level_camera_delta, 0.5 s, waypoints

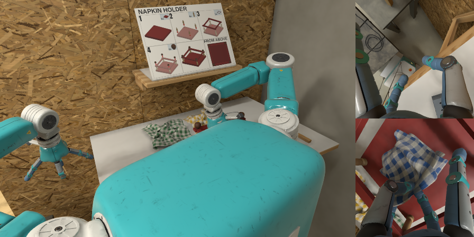R 163 500 732, 34 93 15, -86 37 -34, 0, tips 0 -9 121, 81 0 120, 0 3 121, -60 0 123. L -405 488 560, -8 99 14, -49 -16 85, 39, tips 0 26 123, 96 0 108, 0 -26 123, -96 0 109. Base. Camera 603, -2 49 87, 100 4 0

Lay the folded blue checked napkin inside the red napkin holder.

R500508500498500507500t500533469i504500497m500461448r500500500 L500500500500500500501t500500500i500500500m500500500r500500500 B499500500
